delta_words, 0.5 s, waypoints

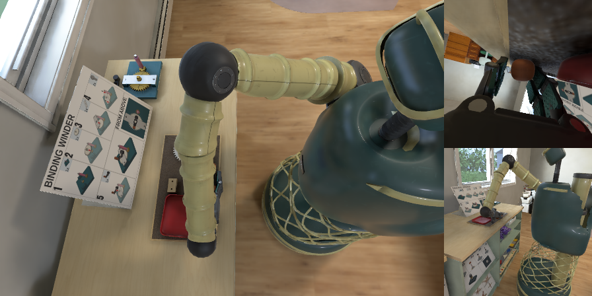R -110 879 235, 4 40 91, -100 0 5, 50. Base. Camera 1668, -7 93 37, 100 8 0

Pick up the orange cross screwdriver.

R right 0 close 49 B500500500
